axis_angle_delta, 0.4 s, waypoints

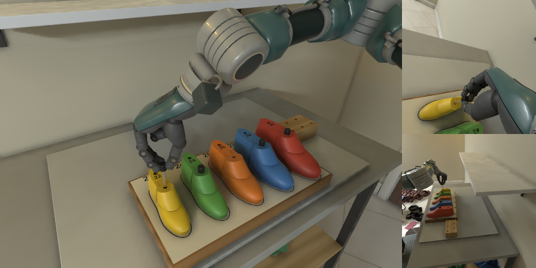R 460 51 957, 3 0 -100, 77 63 2, 4, tips 15 35 124, 25 54 125, 6 53 125, -10 43 56, -22 42 51. Base. Camera 167 221 1226, 63 -56 -54, -67 -74 -1

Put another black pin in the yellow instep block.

position: 0.0 0.0 -1.0; gripper: 0.0; thumb: 0.1 1.5 -0.5; index: -0.2 -0.9 -0.4; middle: 0.0 -0.6 -0.3; ring: 0.1 -0.1 0.1; little: 0.1 -0.1 0.0
base: 0.0 0.0 0.0
